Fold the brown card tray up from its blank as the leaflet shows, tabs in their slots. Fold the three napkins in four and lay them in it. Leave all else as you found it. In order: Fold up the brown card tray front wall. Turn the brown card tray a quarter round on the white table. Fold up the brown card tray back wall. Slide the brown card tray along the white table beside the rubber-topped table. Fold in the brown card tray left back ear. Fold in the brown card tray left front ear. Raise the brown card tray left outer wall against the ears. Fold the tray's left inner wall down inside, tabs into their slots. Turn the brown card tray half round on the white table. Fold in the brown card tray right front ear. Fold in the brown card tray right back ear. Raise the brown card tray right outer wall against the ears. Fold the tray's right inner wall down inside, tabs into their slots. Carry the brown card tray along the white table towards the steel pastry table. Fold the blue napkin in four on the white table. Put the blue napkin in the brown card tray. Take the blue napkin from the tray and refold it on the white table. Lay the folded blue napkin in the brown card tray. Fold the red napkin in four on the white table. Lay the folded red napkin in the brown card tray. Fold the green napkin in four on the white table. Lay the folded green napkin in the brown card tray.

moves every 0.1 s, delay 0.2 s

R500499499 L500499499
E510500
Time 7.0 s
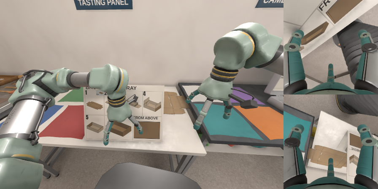C534 R560566313500600500402500520142t500418647i571541647m429541647e617529278 L479588312500600500598500480142t500582647i571459647m429459647e410539322 E511534

E534501
E569501
E603502
E625502
E630503
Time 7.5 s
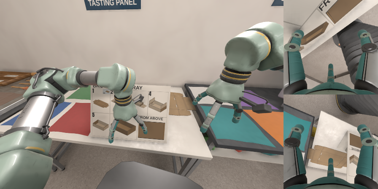C534 R565566309500600500403500526142t500418647i571541647m429541647e620529271 L484588313500600500597500474142t500582647i571459647m429459647e416539327 E515534

E616502
E585502
hold
hold
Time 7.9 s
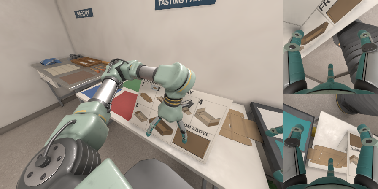C535 R599565264500600500430500572142t500418647i571541647m429541647e626528203 L531588309500600500570500428142t500582647i571459647m429459647e480539355 E545535

hold
hold
hold
hold
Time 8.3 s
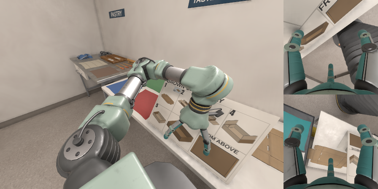C535 R604565246500600500443500582142t500418647i571541647m429541647e621528182 L545588302500600500557500418142t500582647i571459647m429459647e502539357 E555535

hold
E494500
E477500
E450500
E418500
E387500
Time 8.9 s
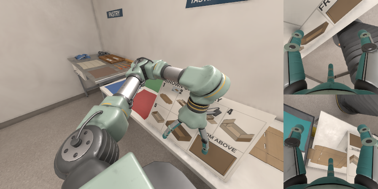C535 R604565250500600500440500580142t500418647i571541647m429541647e622528186 L542588304500600500560500420142t500582647i571459647m429459647e497539357 E553535

E361500
E341500
E327500
E322500
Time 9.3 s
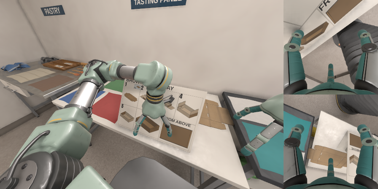C535 R583565292500600500412500547142t500418647i571541647m429541647e627528243 L504588315500600500588500453142t500582647i571459647m429459647e441539343 E528535

E325500
E336500
E354500
E379500
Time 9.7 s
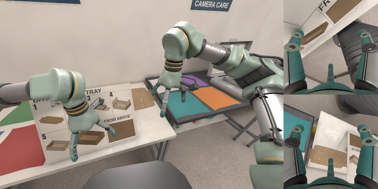C535 R519565331500600500402500478142t500418647i571541647m429541647e584528322 L445588296500600500598500522142t500582647i571459647m429459647e378539276 E487535

E410500
E445500
hold
hold
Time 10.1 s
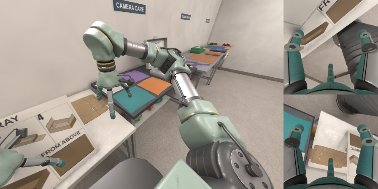C535 R466565327500600500424500435142t500418647i571541647m429541647e529528350 L417588262500600500576500565142t500582647i571459647m429459647e368539213 E459535

hold
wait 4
R501496499 L501496499
R501492499e499494500 L501492499e500495500
R501486499e499488500 L501486499e500489500
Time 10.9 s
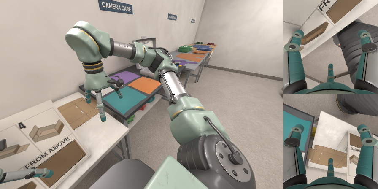C535 R460565325500600500429500430142t500418647i571541647m429541647e521528352 L415588257500600500572500570142t500582647i571459647m429459647e369539205 E455535

R501480499e499481500 L500480499e500483501
R501474499e498476500 L500474499e500477500
R501469499e498472499 L500469499e500473500
R500467499e498470499 L501467499e501470500
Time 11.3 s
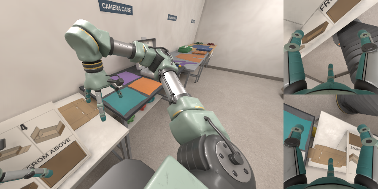C535 R460565325500600500429500430142t500418647i571541647m429541647e521528352 L415587257500600500572500570142t500582647i571459647m429459647e369538205 E455535

R500469499e499471499 L501469499e500472501
R501472499e499473500 L501471499e500474501
R501473499e499474500 L501473500e500475501
R501474499e499476500 L501474500e500477501
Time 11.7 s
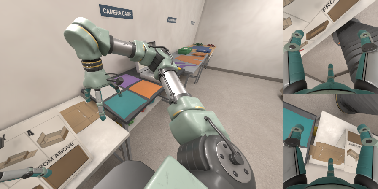C535 R460563325500600500429500430142t500418647i571541647m429541647e521527352 L415586257500600500571500570142t500582647i571459647m429459647e369537205 E455535

R501474499e499476500 L501475500e500477501
R501475499e498477500 L501475499e499478501
R501473499e499475500 L501473499e500476501
R501475499e499476500 L501475499e499478501
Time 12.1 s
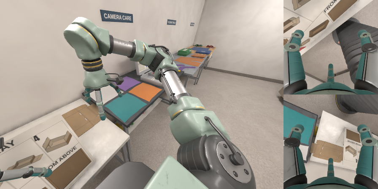C535 R460563325500600500429500430142t500418647i571541647m429541647e521527351 L415586257500600500572500570142t500582647i571459647m429459647e370537205 E455535

R501473499e499475500 L501473499e500477501
R501474499e498476500 L501474499e500477501
R501474499e498476500 L501473499e500476501
R501475499e498476500 L501475499e499477501
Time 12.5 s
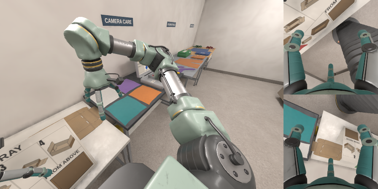C535 R460563325500600500429500430142t500418647i571541647m429541647e521527351 L415586257500600500571500570142t500582647i571459647m429459647e370537205 E455535

R501472499e499474500 L501472499e500475500
R501473499e499474500 L501473499e500476500
R501473499e499475500 L501473499e500476500
R501475498e498476500 L501475499e499478501
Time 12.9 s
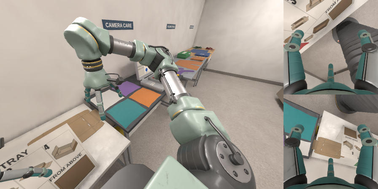C535 R460563325500600500429500430142t500418647i571541647m429541647e521527352 L415586257500600500572500570142t500582647i571459647m429459647e370537205 E455535

R501474498e498476501 L501474499e499477501
R501472499e498473500 L500472499e499475501
R501471499e498472500 L500471499e499474501
R501473499e499473501 L501473499e499476501
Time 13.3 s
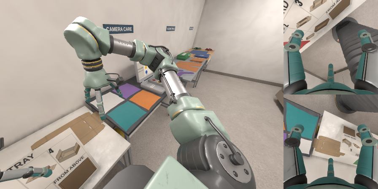C535 R460563325500600500429500430142t500418647i571541647m429541647e521527351 L415586257500600500571500570142t500582647i571459647m429459647e370537205 E455535

R501478499e499478501 L501478499e499480501
R501485499e498485501 L501485499e499487501
hold
hold
